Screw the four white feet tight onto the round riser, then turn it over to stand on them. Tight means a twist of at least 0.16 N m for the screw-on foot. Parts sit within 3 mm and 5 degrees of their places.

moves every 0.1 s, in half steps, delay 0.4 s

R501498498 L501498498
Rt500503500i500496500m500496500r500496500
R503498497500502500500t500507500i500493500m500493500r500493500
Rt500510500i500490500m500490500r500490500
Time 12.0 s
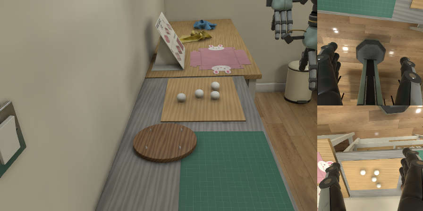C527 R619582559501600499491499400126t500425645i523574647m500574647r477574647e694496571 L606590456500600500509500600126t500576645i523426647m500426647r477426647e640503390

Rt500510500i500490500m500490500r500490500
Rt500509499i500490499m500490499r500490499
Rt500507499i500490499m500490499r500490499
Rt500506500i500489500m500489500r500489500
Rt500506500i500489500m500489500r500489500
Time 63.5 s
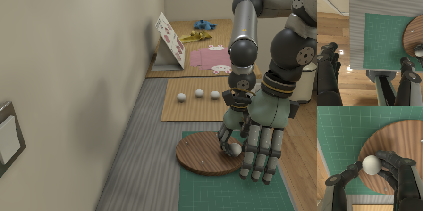C527 R555645445499600501400499497036t500476645i523521646m500530647r477521646e572546510 L540600380475597503511499599126t500576645i523426647m500426647r477426647e592507317

Rt500510497i500497499m500487497r500497499
Rt500511497m500486497r500496499
R502500501500500500500
Rt500508498m500489498r500497500
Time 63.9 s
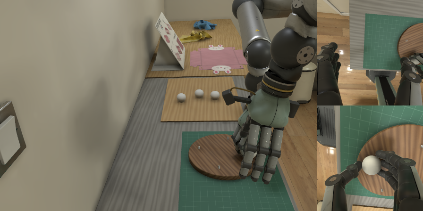C527 R564645441499600501402499480036t500476645i523520646m500529647r477521646e572546509 L540600380475597503511499599126t500576645i523426647m500426647r477426647e592507317

Rt500502499i500501500m500496499r500499500
R501500502500502500500t500499500m500500499r500501500
Rt500499500i500502501m500501500
R502500501500496500500t500499500i500502500r500501500
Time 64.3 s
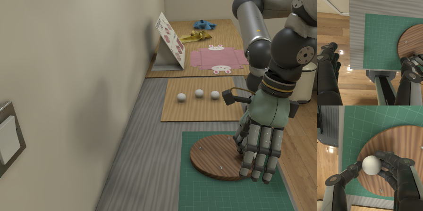C527 R565645441500600500402500478035t500476644i523518645m500529647r477520646e572546509 L540600380475597503511499599126t500576645i523426647m500426647r477426647e592507317

R502500501500474500500t500499500i500503500m500501500r500502500
R501500502500450500500t500496500i500504500m500502500r500504500
R501498502500422500500t500493500i500510501m500506500r500509500e499478496
R499498504500400500500t500492500i500510501r500509500
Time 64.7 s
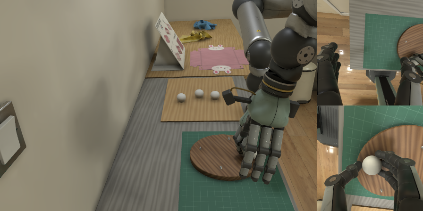C527 R565645441500600501402500478038t500475644i523519645m500531647r477522646e572546509 L540600380475597503511499599126t500576645i523426647m500426647r477426647e592507317

R497498505500390500500i500509501m500503500
R497498505500388500500m500499499e501470489
R499498504502386501500
R499498502502384501500m500497500r500501501
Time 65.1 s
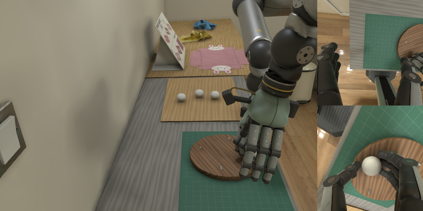C527 R565645441500600500416500446044t500472645i523523646m500533647r477526646e572544508 L540600380475597503511499599126t500576645i523426647m500426647r477426647e592507317

R501498502502384499500e500474487
R500498500500386500500m500498500
R500498500500388500500e502470480
R501498502502390499500m500499500
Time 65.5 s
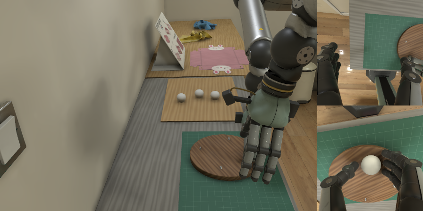C527 R564645442499600501494501400051t500466645i523532647m500535646r477532646e572537506 L540600380475597503511499599126t500576645i523426647m500426647r477426647e592507317

R502498501502386499500
R502498499500388500500e504470480
R502498499500386500500
R502498501500390500500
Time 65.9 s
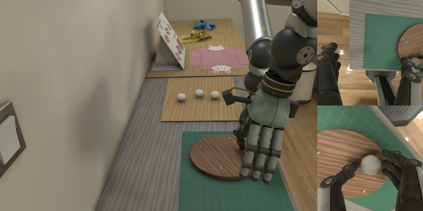C527 R563645442500600500572501430049t500466645i523532647m500533646r477533647e572531503 L540600380475597503511499599126t500576645i523426647m500426647r477426647e592507317

R502500499501388502500e506470473
R502498499501388502500
R504498501500388500500
R504498501500386500500e503492491
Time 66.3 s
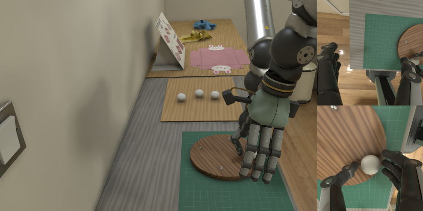C527 R563645442500600501600500508049t500466645i523532647m500533647r477533647e573524498 L540600380475597503511499599126t500576645i523426647m500426647r477426647e592507317

R502498501500388500500e501500496
R502500501502388499500e499502496
R502498501502386501500e498504501
R504498501501388502500
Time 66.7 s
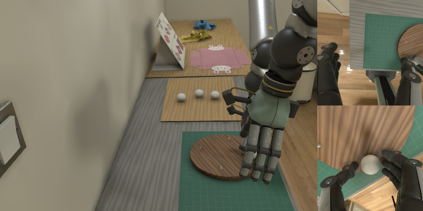C527 R563645442500600500569500573049t500466645i523532647m500533647r477533647e575518493 L540600380475597503511499599126t500576645i523426647m500426647r477426647e592506317

R505498503500388500500e499504504
R505498503500394500500
R503500503500434500500
hold
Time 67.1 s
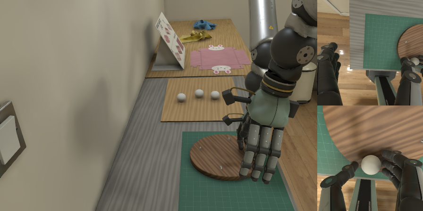C527 R563645441500600501491499600049t500466645i523532647m500533647r477533647e575518492 L540600380475597503511499599126t500576645i523426647m500426647r477426647e592506317

R500498500500496500500
hold
hold
R503498503500502500500t500501501i500498500m500498500r500498500
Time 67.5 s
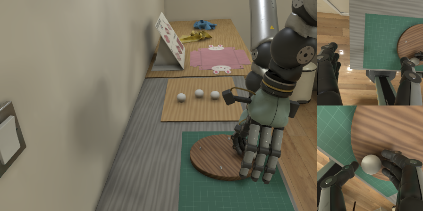C527 R564645442500600500428500569049t500466645i523532647m500533647r477533647e575517492 L540600380475597503511499599126t500576645i523426647m500426647r477426647e592507317

R503498503500504500500t500505501i500495500m500495500r500494500
R502498501498504501500t500508500i500491500m500492500r500491500
R502500501498504501500t500511500i500489500m500489500r500489500
R502500501500504500500t500502499i500500499m500499500r500499499
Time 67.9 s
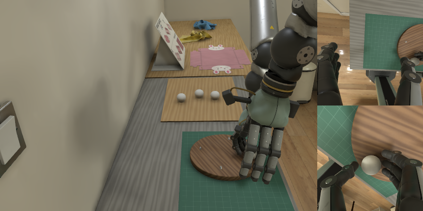C527 R564645441500600500427500569049t500466645i523532647m500533647r477533647e575516492 L540600380475597503511499599126t500576645i523426647m500426647r477426647e592507317

R502498499500506500500t500508497i500499499m500496498r500498498
R502498499500524500500t500518493i500495498m500490497r500494497
R500498500500548500500t500524490i500489497m500485496r500489497
R498498501500576500500t500521491i500491497
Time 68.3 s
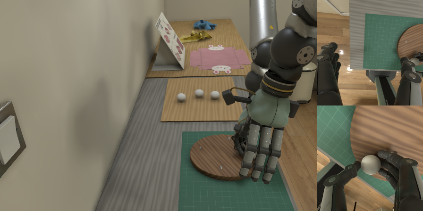C527 R564645442500600500430500571037t500473645i523523647m500528647r477524647e575517492 L540600380475597503511499599126t500576645i523426647m500426647r477426647e592507317

R498496501498600501500t500523491i500491498m500477494r500490498
R497496503498608501500m500476493
R499496502498610501500
R499498502498612501500m500476493e494530523
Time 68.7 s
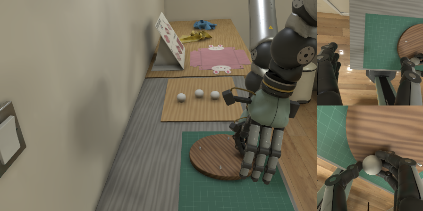C527 R564645441500600500444500583035t500477643i523519645m500530647r477519644e575518493 L540600380475597503511499599126t500576645i523426647m500426647r477426647e592507317

R499498502498612501500
R499496504498612499500
R500498506498612499500
R500498508498610501500e498526515
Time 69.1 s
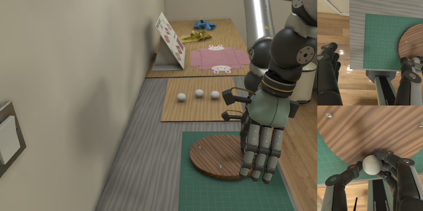C527 R563645441500600500518500598034t500478643i523517645m500530647r477517645e573525499 L540600380475597503511499599126t500576645i523426647m500426647r477426647e592507317

R502498508500610500500
R504496505498612501500
R504496505498612501500
R506498505498612501500
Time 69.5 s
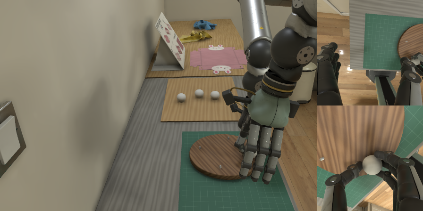C527 R562645442500600500585500553034t500478644i523517645m500530647r477516645e572532504 L540600380475597503511499599126t500576645i523426647m500426647r477426647e592507317

R506498505500612500500e500524513
R506498505500610500500
R505498503501610502500e500520506
R507500502501610502500e498500501
